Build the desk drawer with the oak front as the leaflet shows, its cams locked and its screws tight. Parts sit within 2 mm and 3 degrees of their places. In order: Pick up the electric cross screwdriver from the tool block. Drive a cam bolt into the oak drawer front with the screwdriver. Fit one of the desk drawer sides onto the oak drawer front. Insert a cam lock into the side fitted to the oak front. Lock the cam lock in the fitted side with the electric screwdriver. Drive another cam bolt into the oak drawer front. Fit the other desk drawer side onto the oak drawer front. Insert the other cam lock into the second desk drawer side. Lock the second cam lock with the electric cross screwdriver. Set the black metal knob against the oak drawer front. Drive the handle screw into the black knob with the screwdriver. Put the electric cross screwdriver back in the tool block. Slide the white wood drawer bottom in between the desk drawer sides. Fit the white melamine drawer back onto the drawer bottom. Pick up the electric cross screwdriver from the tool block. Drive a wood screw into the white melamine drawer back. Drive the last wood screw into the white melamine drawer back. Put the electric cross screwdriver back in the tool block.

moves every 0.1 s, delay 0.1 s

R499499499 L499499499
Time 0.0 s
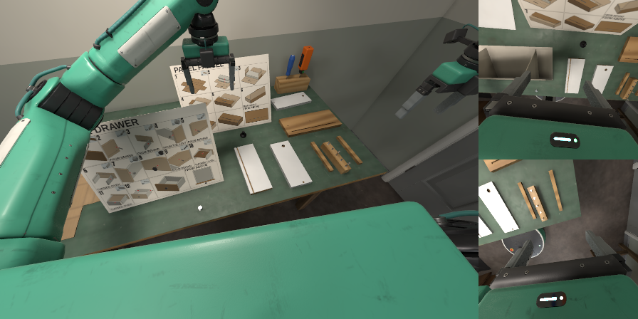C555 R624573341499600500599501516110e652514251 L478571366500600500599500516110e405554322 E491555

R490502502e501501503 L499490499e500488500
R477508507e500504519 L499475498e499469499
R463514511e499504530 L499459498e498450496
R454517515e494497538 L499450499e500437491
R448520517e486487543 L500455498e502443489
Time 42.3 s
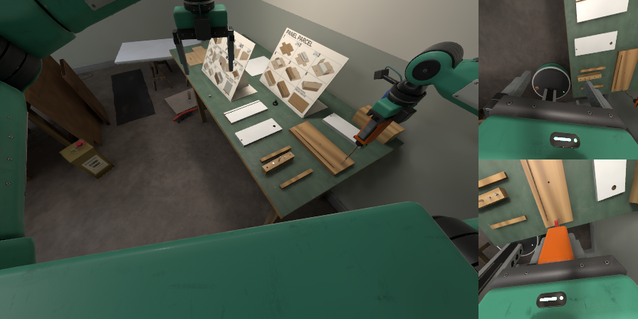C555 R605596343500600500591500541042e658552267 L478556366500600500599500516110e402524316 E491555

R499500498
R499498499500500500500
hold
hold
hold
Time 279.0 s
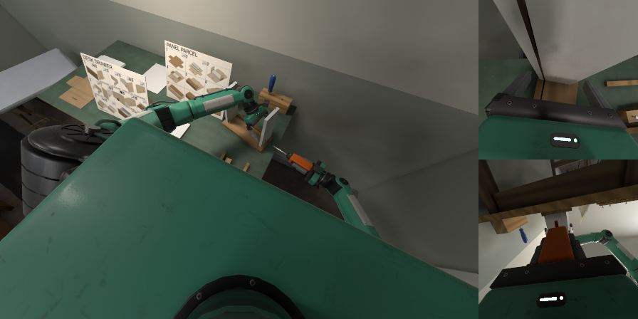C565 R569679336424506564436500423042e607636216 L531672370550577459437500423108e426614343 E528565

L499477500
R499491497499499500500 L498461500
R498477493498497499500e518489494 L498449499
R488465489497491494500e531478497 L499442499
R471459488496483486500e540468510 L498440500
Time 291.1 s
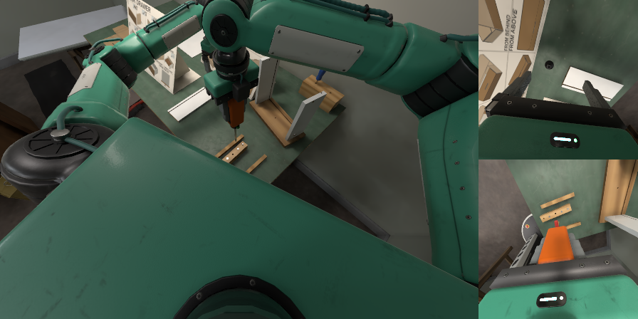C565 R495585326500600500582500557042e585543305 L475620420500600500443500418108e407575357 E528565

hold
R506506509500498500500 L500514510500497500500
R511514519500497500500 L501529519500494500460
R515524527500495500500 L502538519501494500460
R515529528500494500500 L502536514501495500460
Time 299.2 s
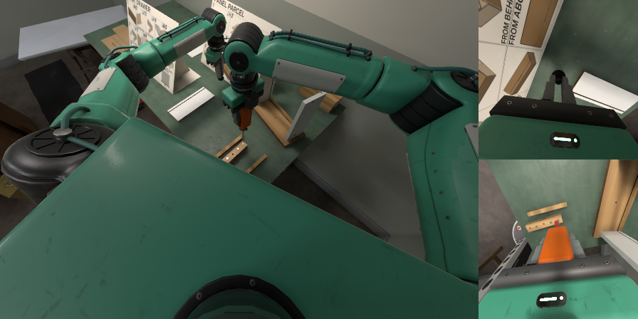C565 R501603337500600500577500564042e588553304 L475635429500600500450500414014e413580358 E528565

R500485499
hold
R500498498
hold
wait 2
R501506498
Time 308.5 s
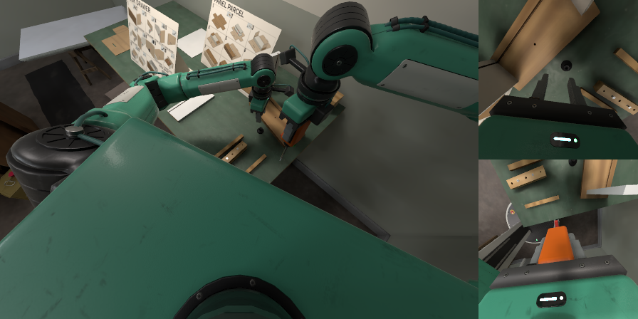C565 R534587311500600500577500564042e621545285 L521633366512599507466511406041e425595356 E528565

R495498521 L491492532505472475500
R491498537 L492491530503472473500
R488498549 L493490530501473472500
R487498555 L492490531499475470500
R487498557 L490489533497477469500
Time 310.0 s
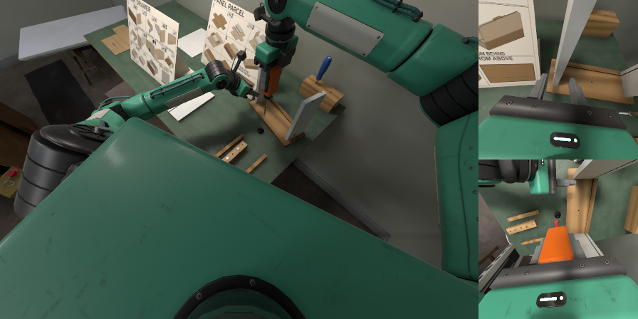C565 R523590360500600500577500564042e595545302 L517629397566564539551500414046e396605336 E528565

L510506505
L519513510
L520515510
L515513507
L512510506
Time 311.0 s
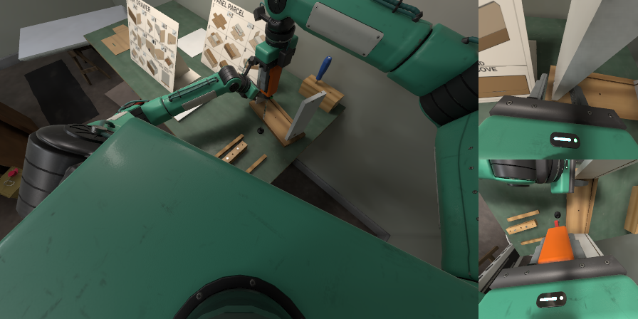C565 R522590360500600500577500564042e594545302 L527638403566564539551500414046e408611339 E528565

L501499498500501500460
L501499498500500500463
L500498499
hold
hold
L500491499
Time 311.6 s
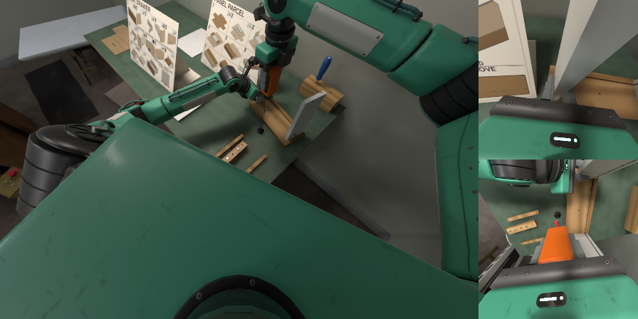C565 R522590360500600500577500564042e594545302 L527638402566564539551500414015e408611339 E528565

L500484499
L501478498
L501477497
L500475497497501496500
L500478497
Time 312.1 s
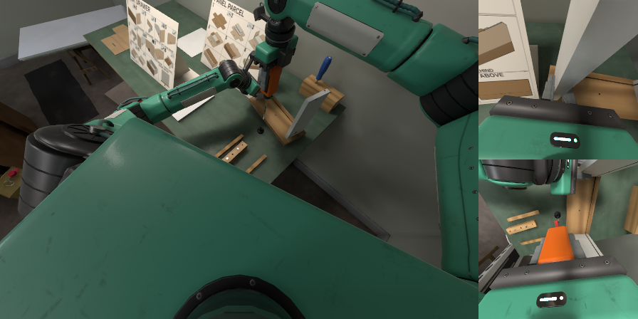C565 R522590360500600500577500564042e594545301 L526631402564565540551503414015e408609340 E528565

L501485498
hold
L501496497
L500496497497500497500
hold
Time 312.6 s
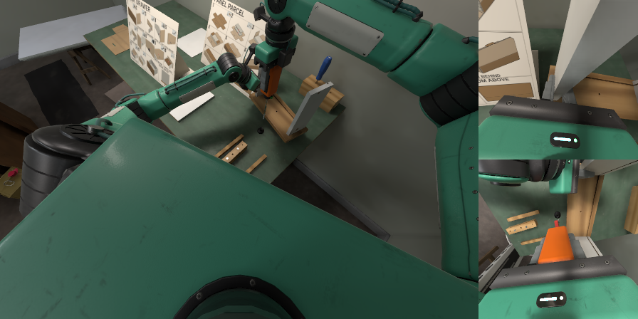C565 R522590360500600500577500564042e594545301 L526626403565565540550502414015e407607341 E528565

L500497497497500497500
L500497497497500497500
hold
hold
hold
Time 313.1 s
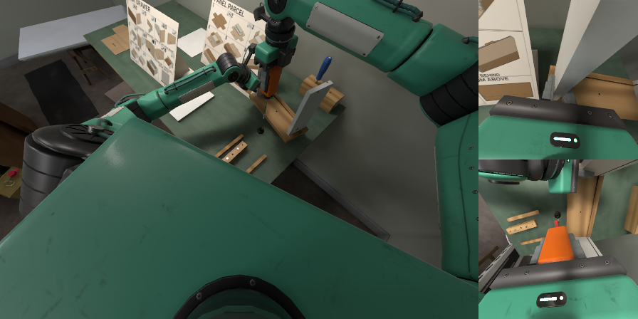C565 R522590360500600500577500564042e594545301 L526626402566564539550501414015e407607341 E528565

L491497489497497497500
L482497481497494497500e482498490
L477497477497494497500
L478496478497495498500
L479498478496494498500
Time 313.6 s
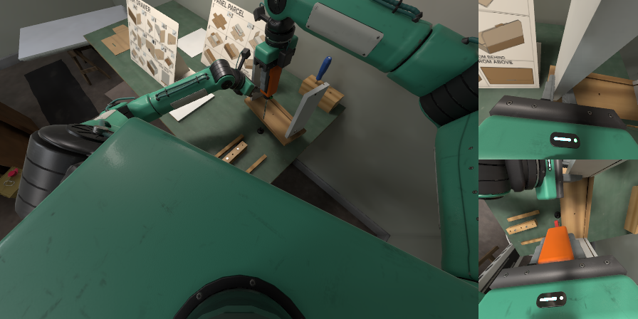C565 R522590360500600500577500564042e594545301 L520626397564564544557500418015e400607337 E528565

L479498479497494497500
L479498478497494497500
L478497478497494498500
L479497478497494498500
L481499480498495497500
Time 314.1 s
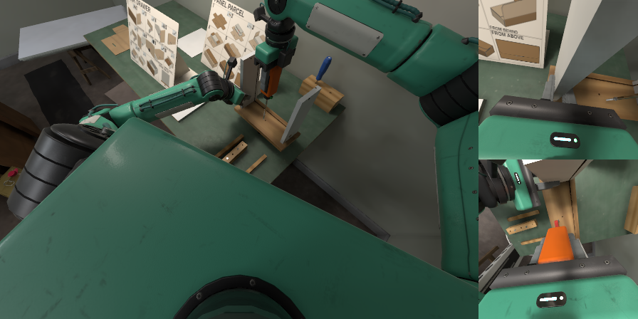C565 R523590360500600500577500564042e595545301 L507627386557565550567498426015e389605329 E528565

L489502487498497497500
L497504493
hold
hold
hold
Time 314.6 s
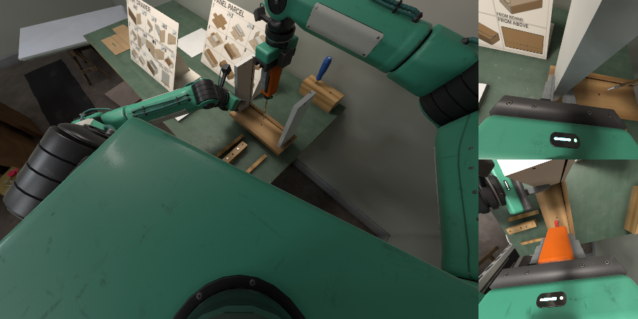C565 R523590360500600500577500564042e595545301 L502629382555565552570498429015e384605325 E528565

hold
hold
L500497497499500497500
L501497497
hold
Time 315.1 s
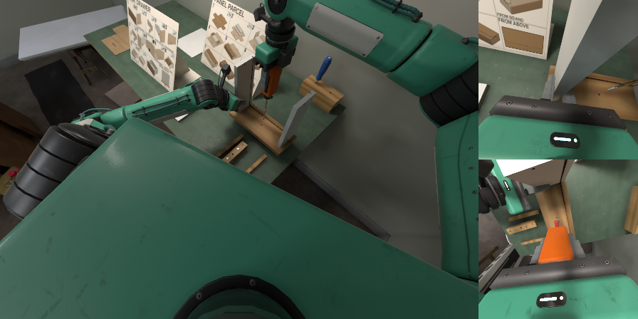C565 R523590360500600500577500564042e595545301 L502629381555565553570498429015e384605325 E528565

hold
hold
L502497498
L503497498
L503497498
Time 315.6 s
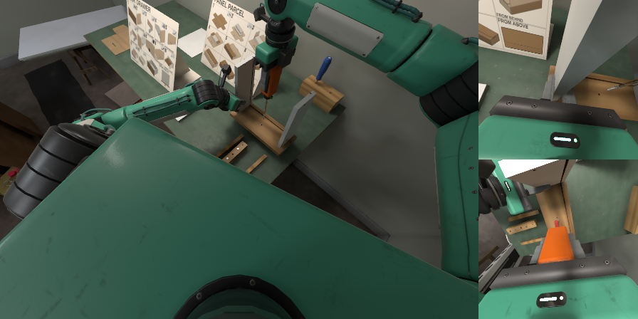C565 R523590360500600500577500564042e595545301 L503629382555565553570498429015e384605325 E528565

L502498497
L501499497
L501500497
L501500498
L500500498
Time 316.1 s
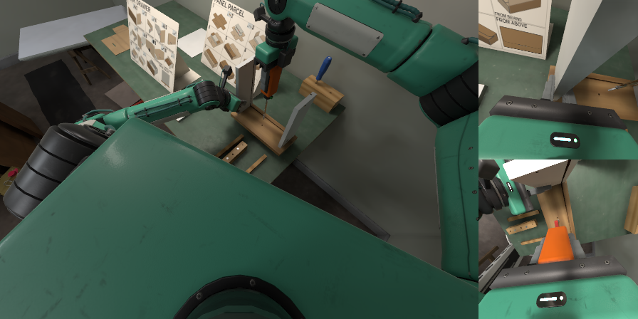C565 R523590360500600500577500564042e595545301 L503630381555565553570498429015e385606325 E528565

L500500497
L500499497
L501499498
L501500498
L500496498
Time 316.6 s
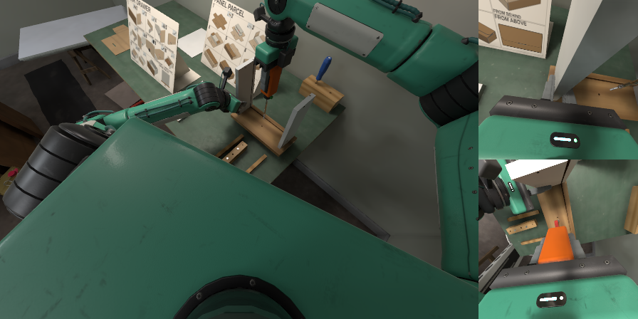C565 R523590360500600500577500564042e595545302 L503631382556565552570498429015e385606324 E528565

hold
L501496498
hold
hold
hold
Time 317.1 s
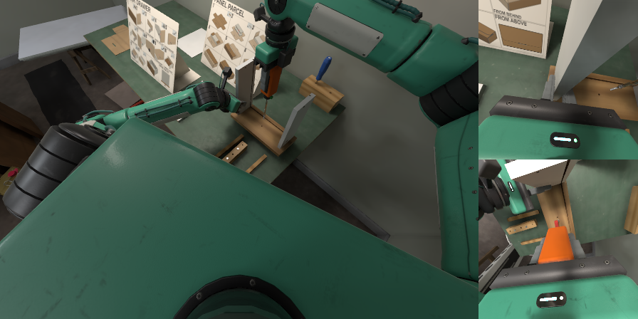C565 R523590360500600500577500564042e595545301 L503631382555565553570498429015e385606324 E528565

R500506497
R499514496
R499518496
R500516497
R500511497
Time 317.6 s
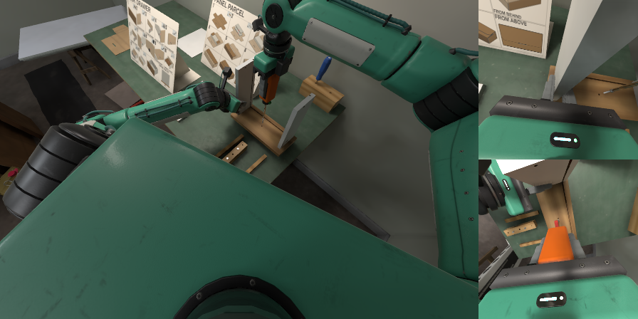C565 R522597359500600500577500564042e595549301 L503631382555565553570498429015e385606324 E528565

R500507497
R500503498
hold
hold
hold
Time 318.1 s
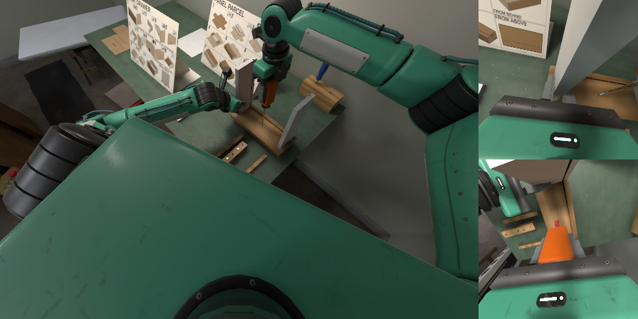C565 R522600359500600500577500564042e595551301 L503631382555565553570498429015e385606324 E528565

hold
hold
hold
hold
hold
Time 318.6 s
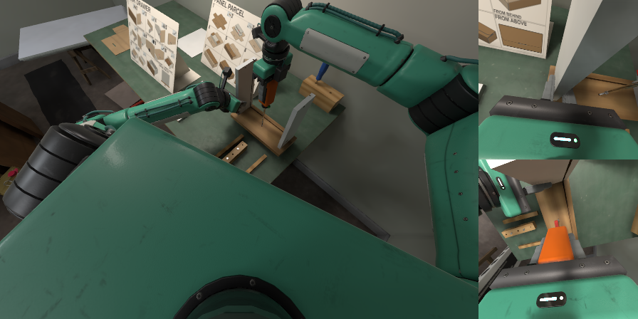C565 R522600359500600500577500564042e595551301 L503631382555565553570498429015e385606324 E528565

R501499499
R501501499
R500502498
R500502498
R500502498
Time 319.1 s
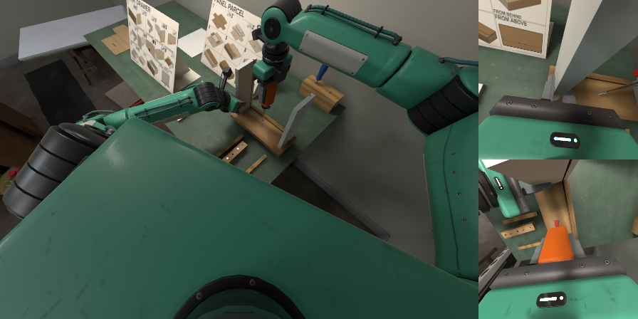C565 R522601359500600500577500564042e595552301 L503631382555565553570498429015e385606324 E528565

R500502498
R500502498
R501502498
R501503498
R501503498
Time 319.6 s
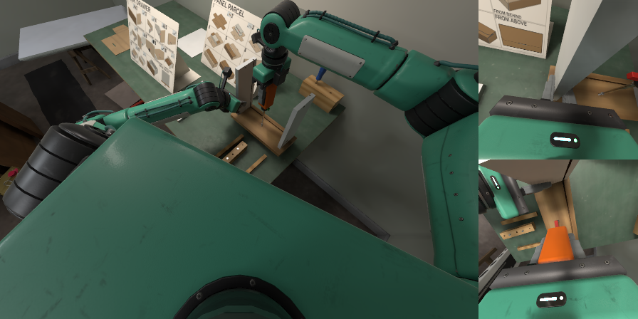C565 R522604359500600500577500564042e595553301 L503631382555565553570498429015e385606324 E528565

R500502498
R500502498
R500501498
R500498498 L500497498
hold
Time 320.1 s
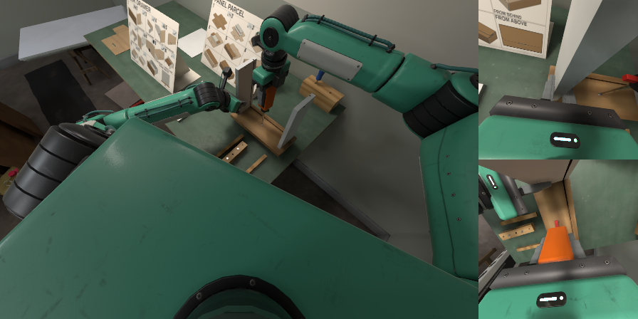C565 R522605359500600500577500564042e595554301 L503631382555565553570498429015e385606324 E528565

R501498499
hold
hold
hold
hold
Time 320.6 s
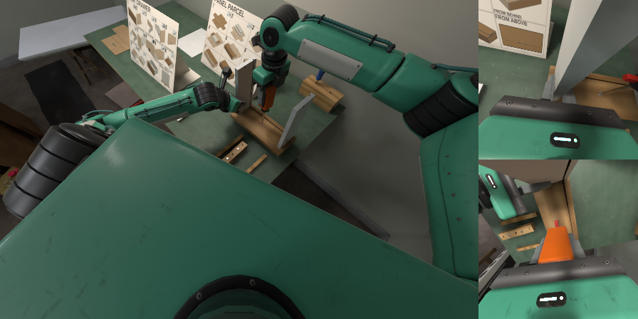C565 R522605359500600500577500564042e595554301 L503631382555565553570498429015e385606324 E528565

R500500498
R500502498
R500503498
hold
R501504498
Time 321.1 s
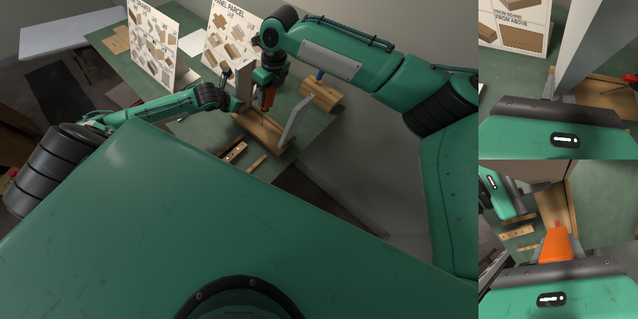C565 R522605360500600500577500564042e595554302 L503631382555565553570498429015e385606325 E528565

hold
hold
R501503499
hold
hold
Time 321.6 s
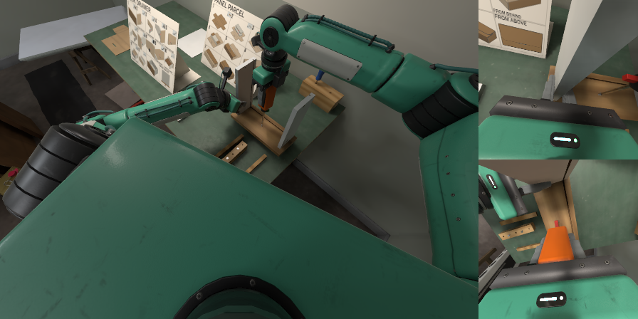C565 R522605360500600500577500564042e595554302 L503631382555564553570498429015e385607325 E528565

hold
hold
hold
hold
hold
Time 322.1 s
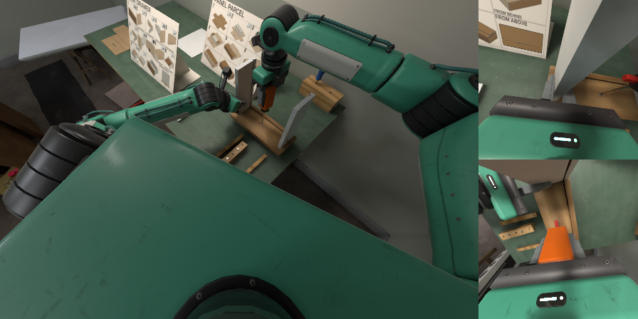C565 R522605360500600500577500564042e595554302 L503631382555564553570498429015e385607324 E528565

hold
hold
R501504498
hold
hold
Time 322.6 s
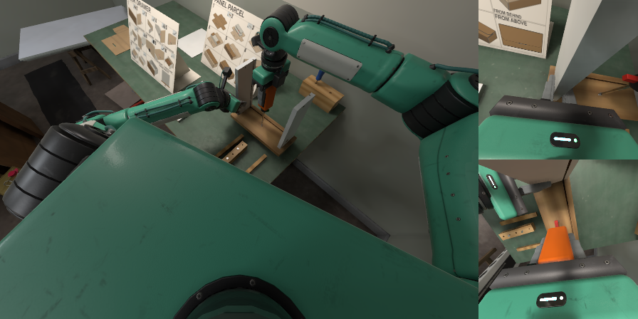C565 R522605360500600500577500564042e595554302 L503631382555565553570498429015e385606325 E528565

R501503498
hold
hold
R500504499
hold
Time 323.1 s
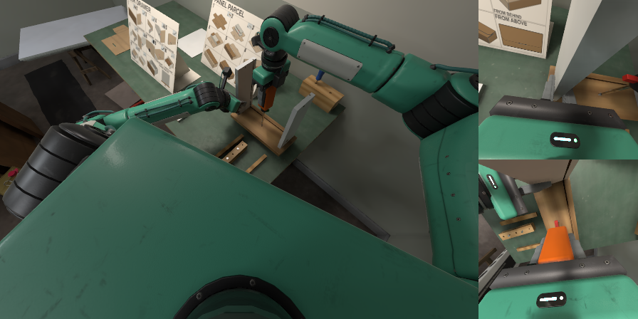C565 R522605360500600500577500564042e595554302 L503631382555565553570498429015e385607325 E528565

R501503498
hold
hold
hold
hold
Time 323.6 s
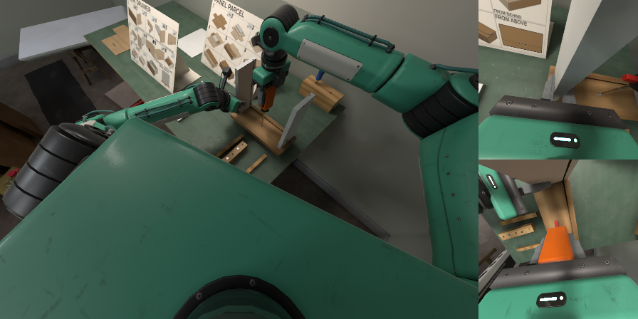C565 R522605360500600500577500564042e595554302 L503631382555565553570498429015e385606325 E528565

hold
hold
hold
R501504499
hold
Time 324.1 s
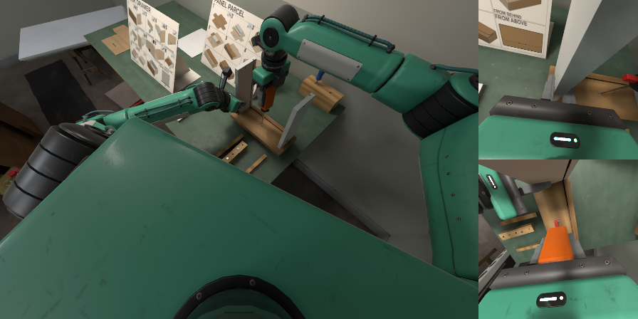C565 R522605360500600500577500564042e595555302 L503631382555565553570498429015e385606325 E528565

hold
R501503498
hold
R501504498
hold
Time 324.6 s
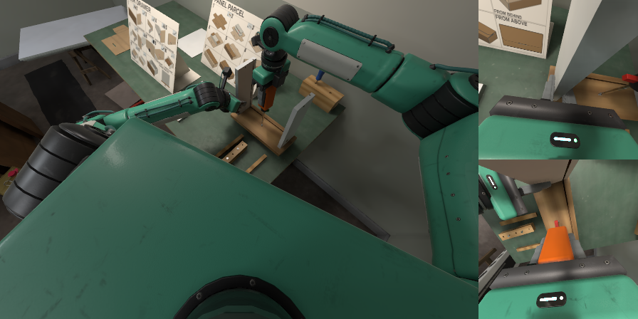C565 R522605360500600500577500564042e595554302 L503631382555564553570498429015e385607324 E528565

hold
hold
R501503499
hold
R501503498
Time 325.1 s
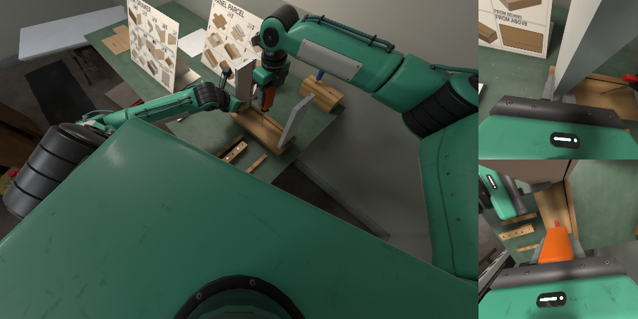C565 R522605360500600500577500564042e595555302 L503631382555565553570498429015e385606325 E528565

hold
hold
hold
hold
hold
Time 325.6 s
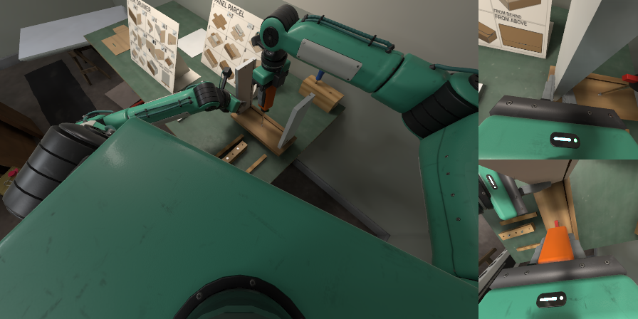C565 R522605360500600500577500564042e595555302 L503631382555565553570498429015e385607325 E528565

hold
hold
hold
hold
hold
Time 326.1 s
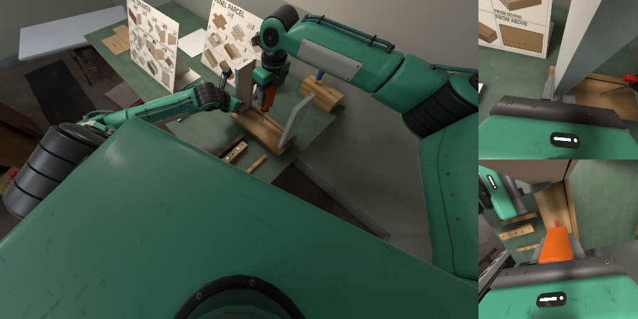C565 R522605360500600500577500564042e595555302 L503631382555564553570498429015e385607324 E528565

hold
hold
hold
hold
hold
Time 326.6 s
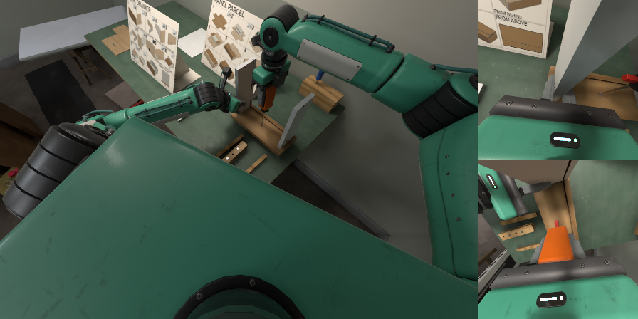C565 R522605360500600500577500564042e595555302 L503631382555565553570498429015e385606325 E528565

hold
hold
hold
hold
hold
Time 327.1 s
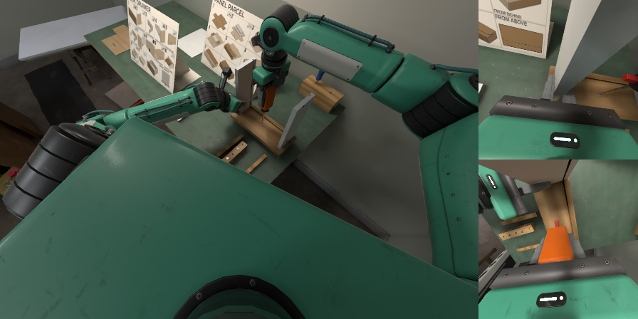C565 R522605360500600500577500564042e595555302 L503631382555565553570498429015e385606325 E528565

hold
hold
hold
hold
hold
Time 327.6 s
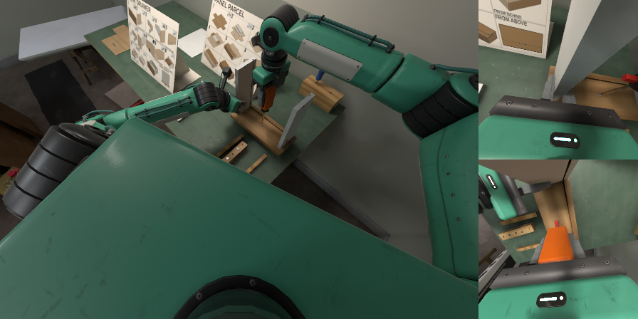C565 R522605360500600500577500564042e595555302 L503631382555565553570498429015e385606325 E528565

hold
hold
hold
hold
hold
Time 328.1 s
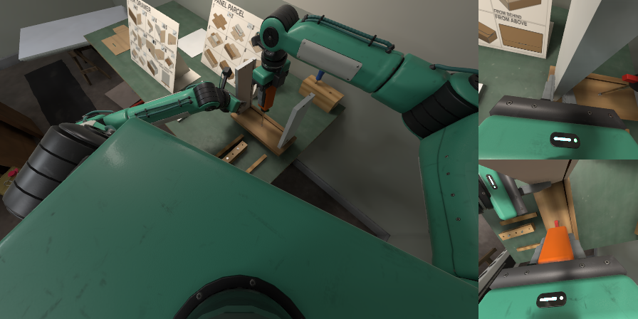C565 R522605360500600500577500564042e595555302 L503631382555565553570498429015e385606325 E528565

hold
hold
hold
hold
hold
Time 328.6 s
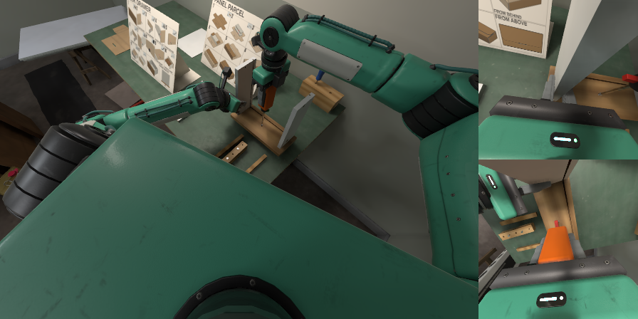C565 R522605360500600500577500564042e595555302 L503631382555565553570498429015e385606325 E528565

hold
hold
hold
hold
hold
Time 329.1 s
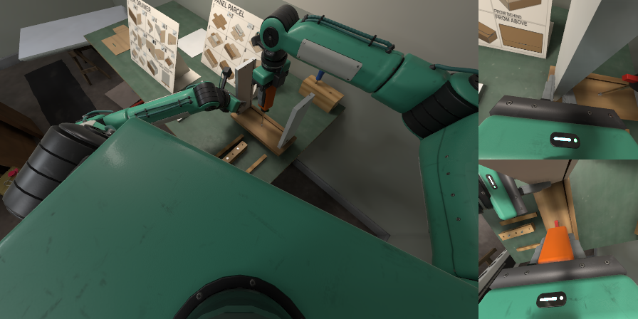C565 R522605360500600500577500564042e595555302 L503631382555564553570498429015e385606325 E528565

hold
hold
hold
hold
hold
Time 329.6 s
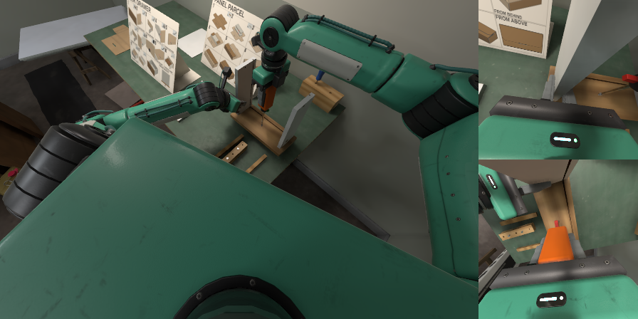C565 R522605360500600500577500564042e595555302 L503631382555564553570498429015e385606325 E528565

hold
hold
hold
hold
hold
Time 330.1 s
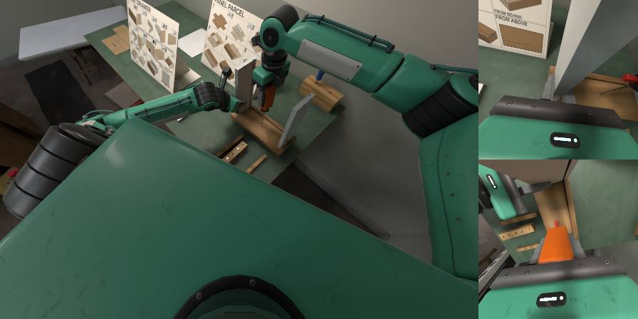C565 R522605360500600500577500564042e595555302 L503631382555565553570498429015e385606325 E528565

hold
hold
hold
R501504498
R501505498
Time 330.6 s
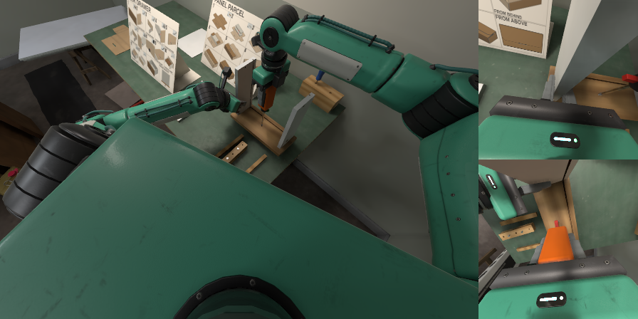C565 R522605360500600500577500564042e595555302 L503631382555564553570498429015e385606325 E528565

R501506498
hold
hold
R501506499
R501505499
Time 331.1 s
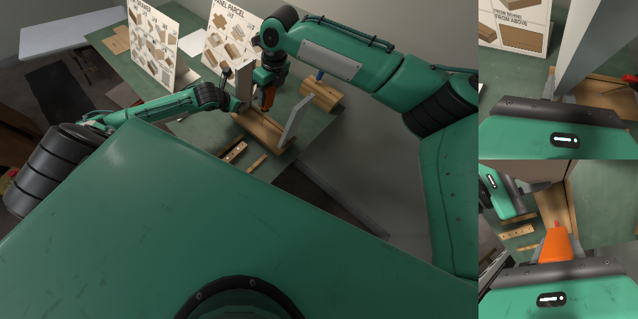C565 R522605360500600500577500564042e595555302 L503631382555565553570498429015e385606325 E528565

hold
R501506498
hold
hold
hold
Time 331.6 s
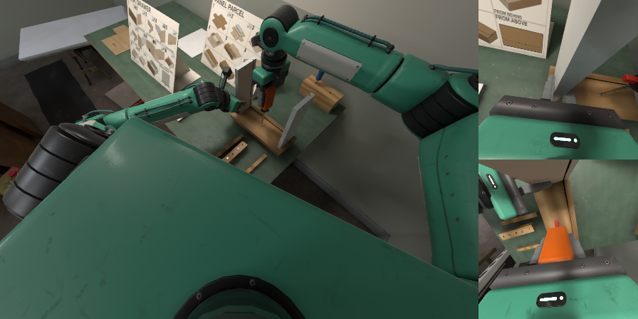C565 R522605360500600500576500564042e595555302 L503631382555565553570498429015e385606325 E528565

R501505499
hold
hold
hold
hold
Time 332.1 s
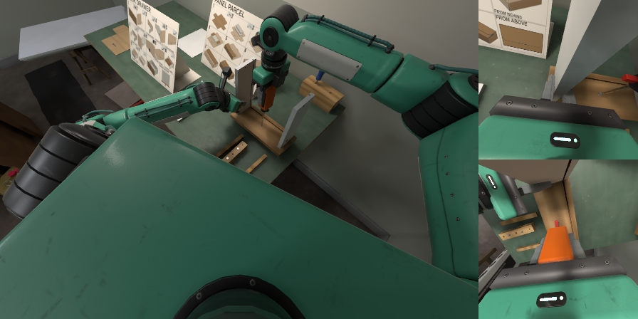C565 R522605360500600500577500564042e595555302 L503631382555565553570498429015e385606325 E528565

hold
hold
hold
hold
hold
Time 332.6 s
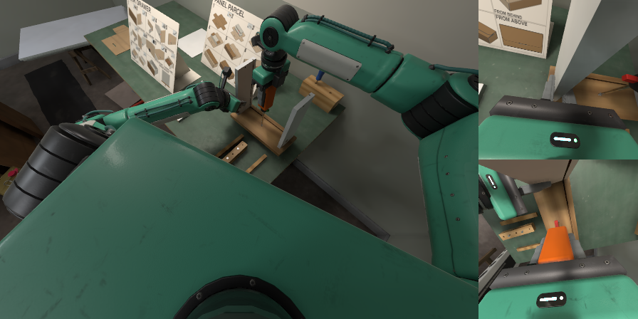C565 R522605360500600500577500564042e595555302 L503631382555565553570498429015e385606325 E528565

hold
hold
hold
hold
hold
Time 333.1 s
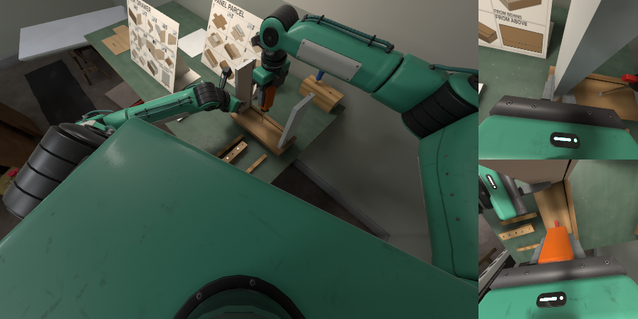C565 R522605360500600500577500564042e595555302 L503631382555565553570498429015e385606325 E528565

hold
hold
hold
hold
hold
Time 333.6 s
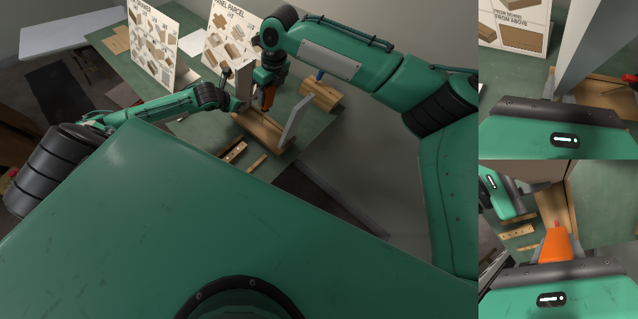C565 R522605360500600500577500564042e595555302 L503631382555564553570498429015e385606325 E528565

hold
hold
hold
hold
hold
